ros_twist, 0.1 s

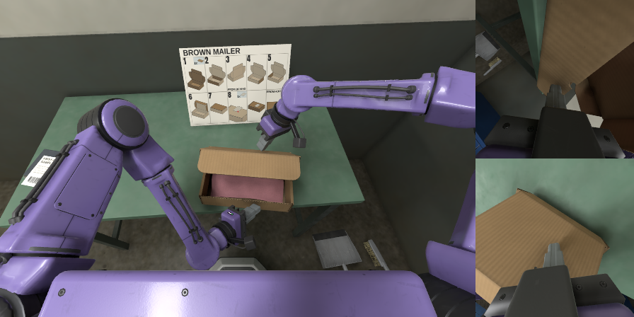R 487 -77 993, -3 31 -95, 57 -78 -27, 0. L 319 -54 884, 63 -66 -42, 59 5 81, 0. Base. Head 0 58. Camera 119 0 1513, 52 0 -85, 0 -100 0

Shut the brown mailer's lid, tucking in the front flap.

right_twist: {linear: {x: 0.018, y: 0.008, z: 0.031}, angular: {x: 0.00, y: 0.00, z: 0.00}}
right_gripper: {position: 0.000}
left_twist: {linear: {x: 0.067, y: -0.013, z: 0.000}, angular: {x: 0.00, y: 0.00, z: 0.00}}
left_gripper: {position: 0.000}
cmd_vel: {linear: {x: 0.000, y: 0.000}, angular: {z: 0.00}}
head: {pan: 0.00, tilt: 0.00}
